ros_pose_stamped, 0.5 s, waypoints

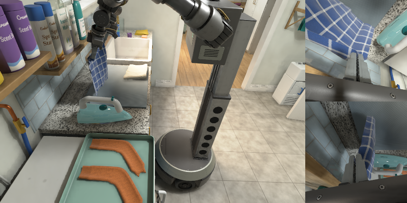R 653 -31 296, 32 38 -87, -94 2 -34, 2. L 641 185 297, 35 -4 -94, -31 94 -16, 3. Base. Camera 300 1041 681, 2 -80 -61, -100 -6 5
right_pose: {position: {x: 0.6525, y: -0.0311, z: 0.2960}, orientation: {x: -0.700, y: 0.666, z: 0.016, w: 0.258}}
right_gripper: {position: 0.0020}
left_pose: {position: {x: 0.6413, y: 0.1852, z: 0.2973}, orientation: {x: -0.171, y: 0.969, z: -0.050, w: 0.170}}
left_gripper: {position: 0.0025}
base: {forward: 0.0000, left: 0.0000, turn_left: 0.000}

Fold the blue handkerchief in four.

right_pose: {position: {x: 0.6053, y: -0.0333, z: 0.2154}, orientation: {x: -0.704, y: 0.669, z: 0.039, w: 0.235}}
right_gripper: {position: 0.0004}
left_pose: {position: {x: 0.5940, y: 0.1832, z: 0.2160}, orientation: {x: -0.175, y: 0.974, z: -0.042, w: 0.140}}
left_gripper: {position: 0.0000}
